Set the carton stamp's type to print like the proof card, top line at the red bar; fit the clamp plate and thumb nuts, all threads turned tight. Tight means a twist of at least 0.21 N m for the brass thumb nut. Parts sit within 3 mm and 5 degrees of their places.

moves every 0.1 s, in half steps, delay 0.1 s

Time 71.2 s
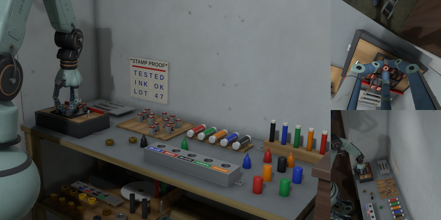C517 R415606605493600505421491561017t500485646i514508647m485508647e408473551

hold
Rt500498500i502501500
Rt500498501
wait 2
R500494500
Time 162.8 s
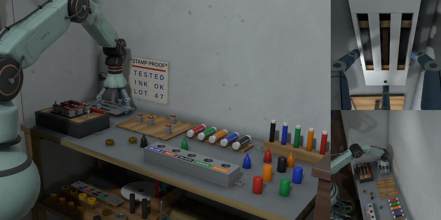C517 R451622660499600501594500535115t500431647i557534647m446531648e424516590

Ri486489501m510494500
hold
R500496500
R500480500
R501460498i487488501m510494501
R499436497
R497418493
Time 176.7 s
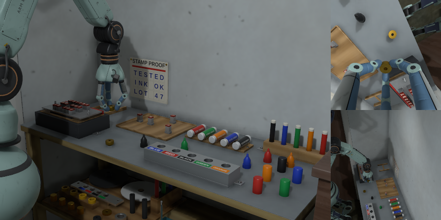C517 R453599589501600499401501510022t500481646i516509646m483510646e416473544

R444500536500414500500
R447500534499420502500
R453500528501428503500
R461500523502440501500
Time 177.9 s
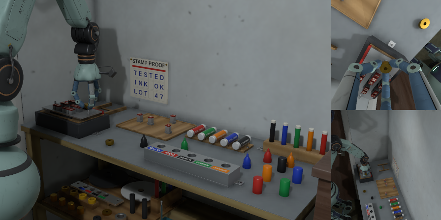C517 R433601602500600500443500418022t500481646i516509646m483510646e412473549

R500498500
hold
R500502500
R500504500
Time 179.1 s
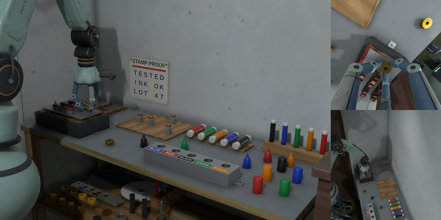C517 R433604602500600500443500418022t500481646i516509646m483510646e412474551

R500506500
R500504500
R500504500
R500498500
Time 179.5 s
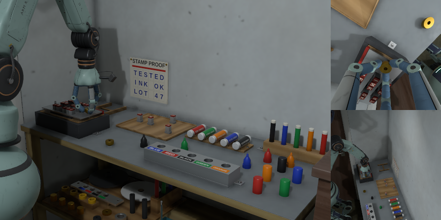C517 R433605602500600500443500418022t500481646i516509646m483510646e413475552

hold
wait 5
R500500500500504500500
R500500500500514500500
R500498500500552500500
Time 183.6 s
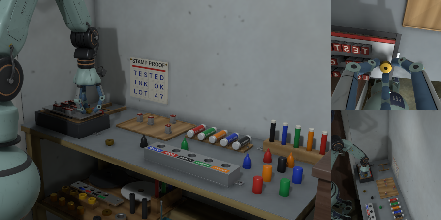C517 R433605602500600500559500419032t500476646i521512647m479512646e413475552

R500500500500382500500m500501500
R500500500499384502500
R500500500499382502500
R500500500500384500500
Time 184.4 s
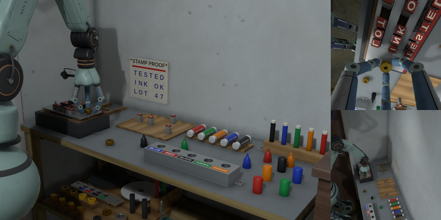C517 R433605602500600500569500573033t500476646i522512647m479513646e413475552

R500500500499382502500
R500500500499382502500
R500500500500382500500
R500500500500382500500
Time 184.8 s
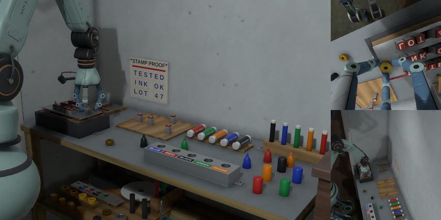C517 R433605602500600500487500599033t500476646i522512647m479513646e413475552

R500500500500382500500
R500500500500382500500
R500500500500382500500
R500500500500382500500
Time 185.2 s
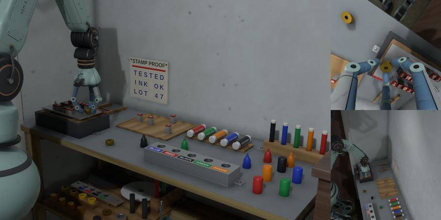C517 R433605602500600500415500552033t500476646i522512647m479513646e413475552

R500500500500384500500
R500500500500384500500
R500500500500382500500t500504500i494497499m504497500
R500500500500384500500
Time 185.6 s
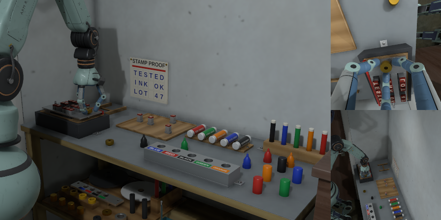C517 R433605602500600500405500468033t500476646i522512647m479513646e413475552

R500500500500390500500t500504500
R500500500500430500500t500504500i496498500m504498500
Rt500504500i501500500m500501500
Rt500501500i499498499m502500499
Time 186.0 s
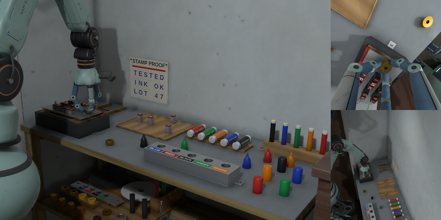C517 R433605602500600500443500418024t500480647i517511647m482510647e413475552

Rt500504498i494495497m507496497
Rt500508496i488492494m512493494
R500500500500502500500t500510495i485491492m514492493
R500500500500514500500
R500500500500554500500i487491493
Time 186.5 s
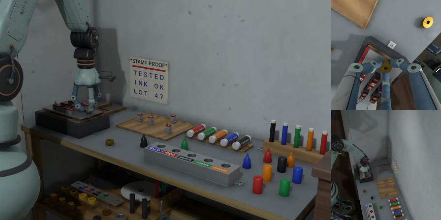C517 R433605602500600500441500419022t500482646i516510646m483510646e413475552

R500500500500594500500
R500500500500612500500i487492493
R500500500500618500500
R500500500500618500500
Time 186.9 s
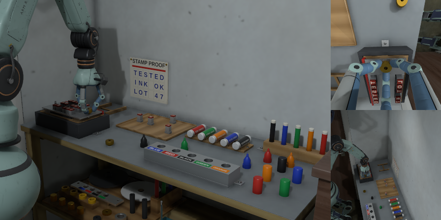C517 R433605602500600500403500476021t500482646i516510646m484510646e413475552

R500500500500616500500
R500500500500618500500
R500500500500616500500
R500500500500618500500i486493493m512491494
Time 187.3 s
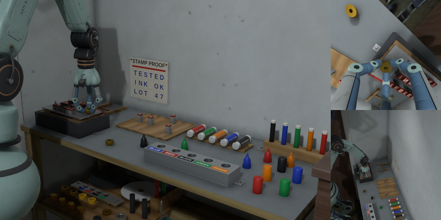C517 R433605602500600500419500559021t500482646i516510646m484510646e413475552

R500500500500618500500
R500500500500618500500
R500500500500618500500
R500500500500618500500
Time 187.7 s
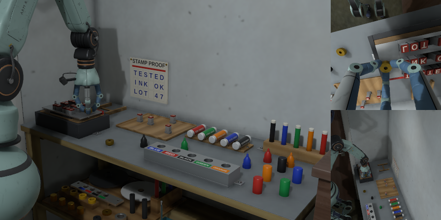C517 R433605602500600500494500600021t500481646i516510646m483510646e413475552

R500500500500618500500
R500500500500618500500
R500500500500618500500
R500500500500618500500
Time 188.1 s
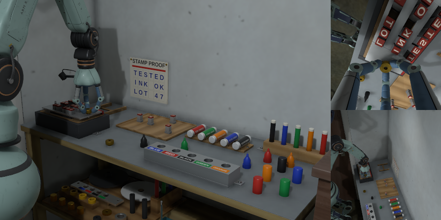C517 R433605602500600500573500568021t500481646i515510646m483509646e413475552

R500500500500618500500
R500500500500618500500
R500500500500618500500
R500500500500618500500
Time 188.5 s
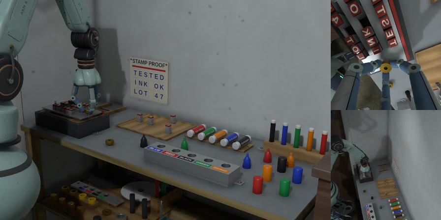C517 R433605602500600500599500486021t500481646i515510646m483509646e413475552

R500500500500616500500
R500500500500618500500
R500500500501618498500t500507497i490494495m509493495
R500500500501618498500t500502499i497498499m503498499
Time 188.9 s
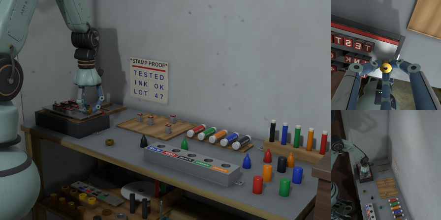C517 R433605602500600500552500415021t500481646i515510646m483509646e413475552

R500500500500608500500t500499500i501501500m499501500
R500500500500564500500t500497500i503502500m497502500
R500500500500512500500t500496500i503502500m496502500
R500500500500452500500m497501500
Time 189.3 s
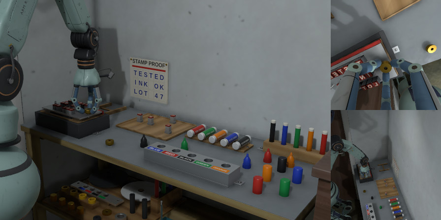C517 R433605602500600500494500400027t500479646i518511646m481511646e413475552

R500500500500406500500i503501500
R500500500500386500500t500499500
R500500500500380500500t500499500
R500500500500382500500
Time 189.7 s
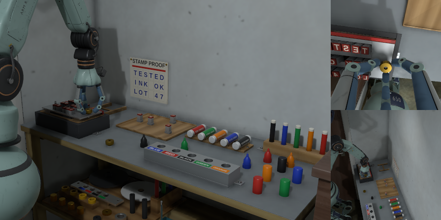C517 R433605602500600500559500419032t500476646i521512646m479512647e413475552

R500500500500384500500i501500500
R500500500500384500500
R500500500500382500500
R500500500500382500500
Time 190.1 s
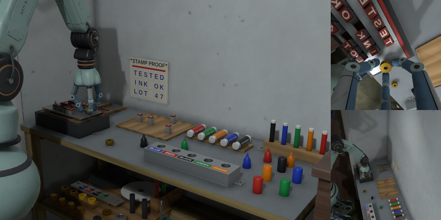C517 R433605602500600500600500494033t500476646i521512646m479512647e413475552

R500500500500382500500
R500500500500382500500
R500500500500384500500
R500500500500382500500
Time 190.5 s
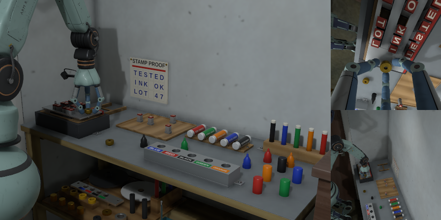C517 R433605602500600500568500573033t500476646i522512646m479512647e413475552

R500500500498384499500
R500500500498382499500
R500500500500380500500
R500500500500382500500
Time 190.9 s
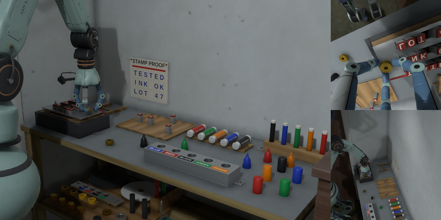C517 R433605602500600500486500599033t500476646i521512646m479512647e413475552

R500500500500384500500
R500500500500382500500
R500500500500384500500
R500500500500384500500
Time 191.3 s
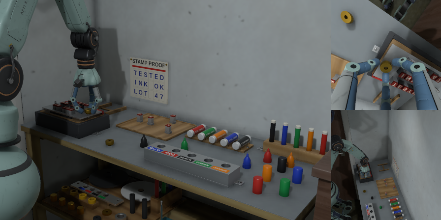C517 R433605602500600500415500553033t500476646i521512646m479512647e413475552

R500500500500382500500
R500500500500380500500
R500500500500384500500t500504500i496498500m504498500
R500500500500384500500
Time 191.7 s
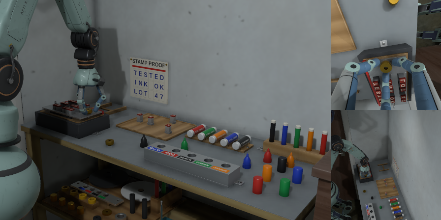C517 R433605602500600500405500468033t500476646i521512646m479512647e413475552

R500500500500390500500t500504500i496498500m504498500
R500500500500428500500t500504500i496498500m505497500
Rt500504500i496498500m501500500
Rt500501500i498498499m503499499
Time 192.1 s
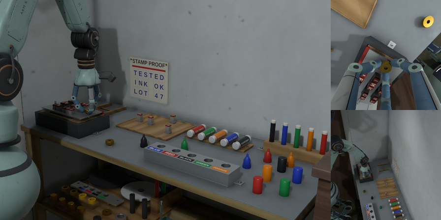C517 R433605602500600500443500418024t500480647i517511647m482510647e413475552

Rt500505498i493495496m508496496
Rt500507496i491493494m511494494
R500500500500502500500i491494495
R500500500500514500500i492494496
R500500500500554500500m509495496
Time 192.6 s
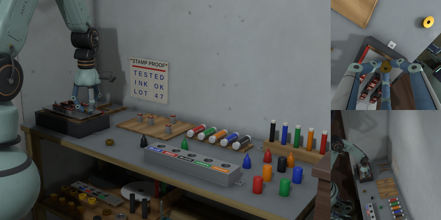C517 R433606602500600500441500419022t500481646i516510646m484509646e413475552

R500498500500594500500
R500498500500612500500t500507497i490494495m509493495
R500500500500618500500t500508496i489494494m511492494
R502500501498620499500t500509496i487493494m512491494
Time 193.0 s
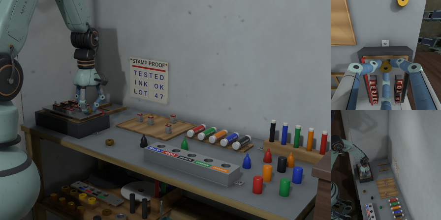C517 R433606602500600500403500474022t500481646i517509646m484510646e413475552

R502498501498620499500
R500498500500618500500
R500500500500618500500
R500500500500620500500
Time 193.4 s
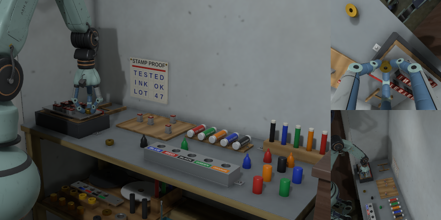C517 R433606602500600500419500559021t500481646i517509646m485510646e413475552

R500500500500618500500
R501500498500620500500
R501500498500616500500
R498500499500616500500
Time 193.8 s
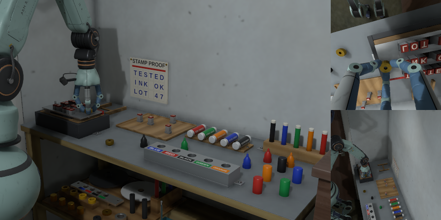C517 R433606602500600500494500600021t500481646i517509646m485510646e413475552

R498500499500618500500
R500500500500616500500t500510496m510491494
R500500500500618500500
R498500499500618500500
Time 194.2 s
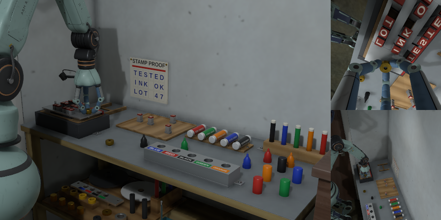C517 R433606602500600500574500568021t500481646i516509646m484509646e413475552

R498500499500618500500
R500500500500616500500
R500500500500618500500
R498500499500618500500
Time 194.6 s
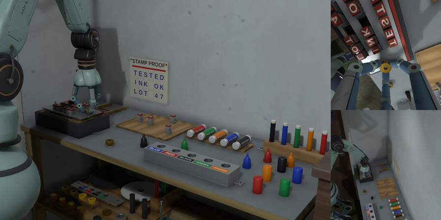C517 R433606602500600500599500487021t500481646i516510646m484509646e413475552

R499500502500618500500
R499500502500616500500
R499500502500618500500t500507497i491494495m508493495
R500500500500616500500t500502499i497498499m503497499
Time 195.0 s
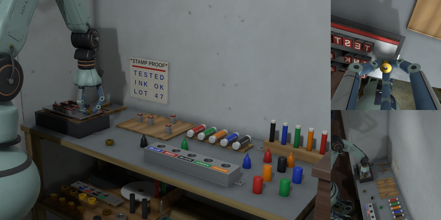C517 R433606602500600500552500415021t500481646i516510646m484509646e413475552

R500500500500608500500t500499500i501501500m499500500
R499500502500566500500t500497500i503502500m497502500
R499500502500512500500t500496500i503502500m496502500
R500500500500450500500
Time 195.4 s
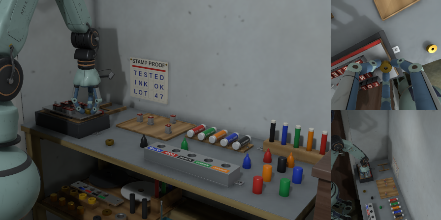C517 R433606602500600500494500400027t500479646i518511646m482511647e413475552

R500500500500406500500i502501500
R500500500500388500500m498501500
R500500500500382500500t500499500
R500500500500380500500i501500500
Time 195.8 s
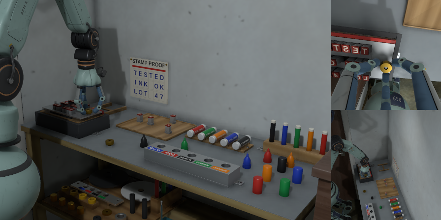C517 R433606602500600500558500419032t500476646i521512646m479512647e413475552

R500500500500382500500
R500500500500382500500
R500500500500384500500
R500500500500382500500
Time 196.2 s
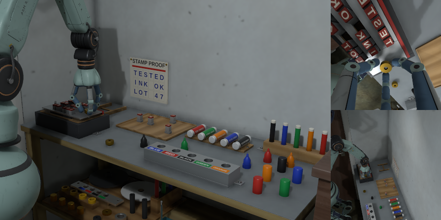C517 R433606602500600500600500494033t500475646i521512646m478512647e413475552

R501500498500384500500
R500500500500382500500
R500500500499382502500
R500500500499382502500
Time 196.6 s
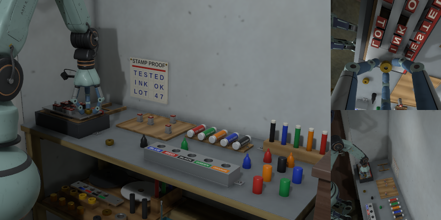C517 R433606602500600500568500573033t500475646i521512646m478512647e413475552

R500500500500382500500
R500500500500382500500
R500500500500382500500
R500500500500384500500
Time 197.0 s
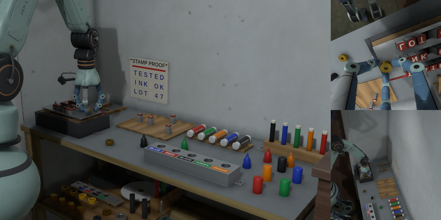C517 R433606602500600500487500599033t500475646i521512646m478512647e413475552

R500500500500382500500
R500500500500382500500
R500500500500384500500
R500500500500380500500
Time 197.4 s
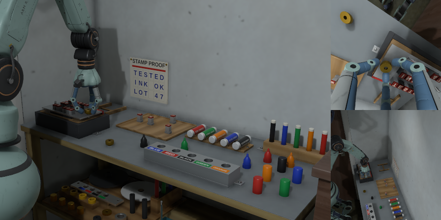C517 R433606602500600500415500553033t500475646i521512646m478512647e413475552

R500500500500382500500
R500500500500382500500
R500500500500382500500t500504500i496498500m505497500
R500500500500384500500
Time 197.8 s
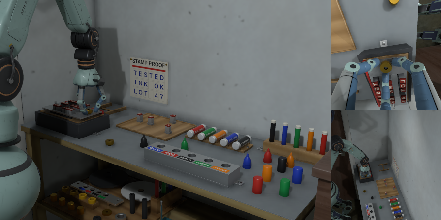C517 R433606602500600500406500467033t500475646i521512646m479511646e413475552

R500500500500392500500t500504500
R500500500500434500500t500504500i496498500m501500499
R500500500500476500500t500504500i501500500
Rt500501500i498498499m504498499
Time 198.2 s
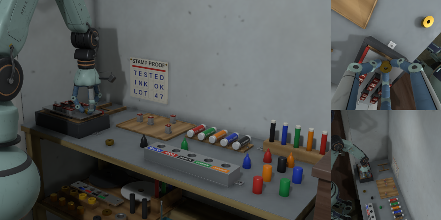C517 R433606602500600500443500418025t500480647i517511647m482510647e413475552

Rt500504497i493495496m509495496
R498500499500502500500t500508496i487493494m513492494
R500500500500504500500t500507497i490495496m510494496
R500500500500514500500i491497496m509495496
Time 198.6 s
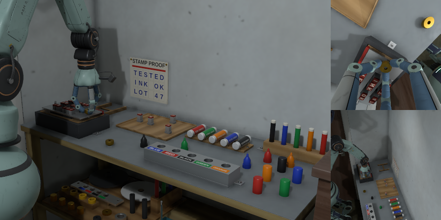C517 R433606602500600500443500418022t500481646i517509646m484509646e413475552

R500500500500554500500
R500500500500594500500
R500500500500612500500i490497495m510494495
R500500500500616500500t500508497i489496495m511493495
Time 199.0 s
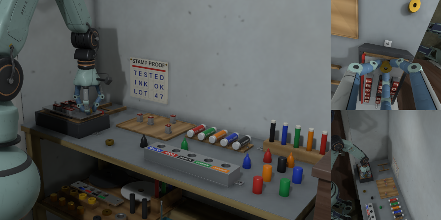C517 R433606602500600500411500454022t500481646i517509646m484510646e413475552

R500500500500620500500t500509496i487495494m512492494
R500500500500618500500m513491493
R500500500498618499500
R500500500498618499500i487495494
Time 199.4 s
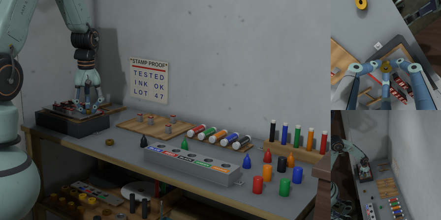C517 R433606602500600500409500540021t500481646i516509646m484509646e413475552

R500500500500618500500
R500500500500618500500
R500500500500618500500
R500500500500618500500
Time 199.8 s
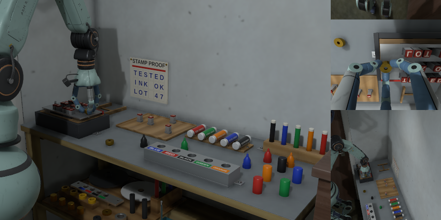C517 R433606602500600500472500596021t500481646i516509646m484509646e413475552

R500500500500618500500
R500500500500616500500
R500500500500620500500
R501500498500618500500
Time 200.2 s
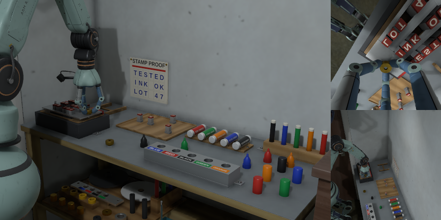C517 R433606602500600500556500583021t500481646i516509646m484509646e413475552

R501500498500620500500
R500500500500618500500
R500500500500616500500i486496494m512491494
R500500500500618500500
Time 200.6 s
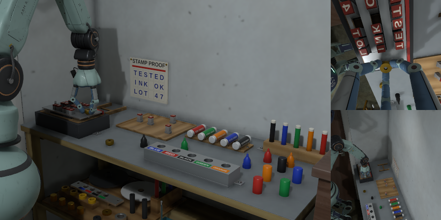C517 R433606602500600500600500508021t500481646i516509646m484509646e413475552

R500500500500618500500
R500500500500620500500
R498500499500618500500
R498500499500618500500t500507497i490496496m510494495
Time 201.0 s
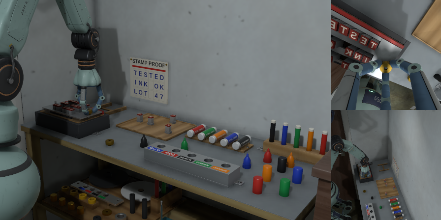C517 R433606602500600500570500428021t500481646i516510646m483509646e413475552

R500500500501618498500t500502499i497499499m503498499
R500500500501610498500t500499500i501500500m499500500
R498500499500570500500t500497500i502502500m497501500
Rt500496500i502502500m496501500
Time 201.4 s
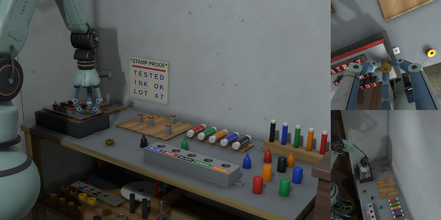C517 R433606602500600500496500400024t500480646i518510646m482510647e413475552

Rm497501500
R500500500500500500500t500499500
R500498500t500499500i501501500m499501500
R502490501i502501500m499501500
R502480501
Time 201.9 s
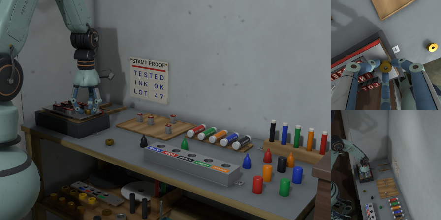C517 R433606602500600500491500400030t500477646i519512646m479511647e413475552

R501474498500496500500t500499501
R503474495500490500500t500496501i503501500m498502500
R507482488500476500500
R513492482500460500500m498502500
